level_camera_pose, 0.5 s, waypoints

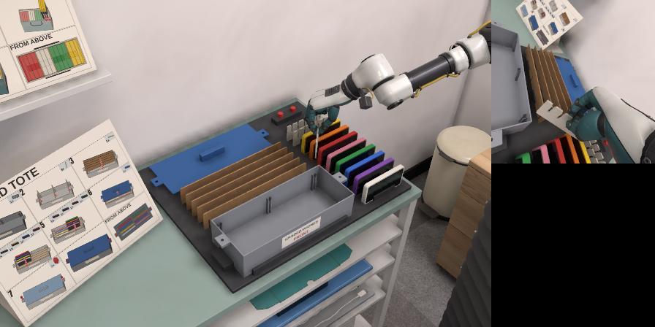R 185 942 1189, -10 99 2, -98 -11 14, 0, tips 15 42 123, 23 53 125, 6 53 125, -10 42 56, -22 42 51. Base. Camera 1106, -1 67 75, 100 1 0
R546736547490599502402489514000t500500500i500500500m500500500r500500500l500500500 B500500500

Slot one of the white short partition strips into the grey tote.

R552738516490599496408490462000t506539476i496480489m499479487
